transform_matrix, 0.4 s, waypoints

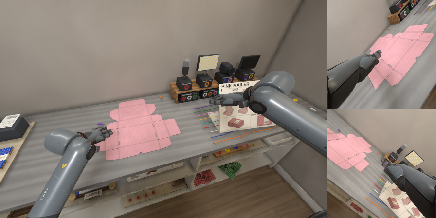R 464 -401 1075, -2 0 -100, 100 6 -2, 27, tips 58 103 74, 33 139 101, 6 153 101, -22 142 100. L 558 143 933, 0 0 -100, -95 32 0, 27, tips 58 -103 74, 33 -140 101, 6 -153 101, -22 -144 97. Base. Camera 131 -25 1475, 73 -22 -65, -29 -96 0
right matrix: -0.058 0.998 -0.017 0.464 0.998 0.058 -0.004 -0.401 -0.003 -0.018 -1.000 1.075; gripper: 0.027; thumb: 0.058 0.103 0.074; index: 0.033 0.139 0.101; middle: 0.006 0.153 0.101; ring: -0.022 0.142 0.100
left matrix: -0.323 -0.946 0.000 0.558 -0.946 0.323 -0.003 0.143 0.003 -0.001 -1.000 0.933; gripper: 0.027; thumb: 0.058 -0.103 0.074; index: 0.033 -0.140 0.101; middle: 0.006 -0.153 0.101; ring: -0.022 -0.144 0.097
base: 0.000 0.000 0.000

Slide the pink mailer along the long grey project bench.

right matrix: -0.094 0.996 -0.007 0.522 0.996 0.094 -0.006 -0.353 -0.005 -0.008 -1.000 1.010; index: 0.033 0.142 0.098; ring: -0.022 0.145 0.096
left matrix: -0.314 -0.949 0.000 0.596 -0.949 0.314 -0.003 0.140 0.003 -0.002 -1.000 0.905; index: 0.033 -0.142 0.098
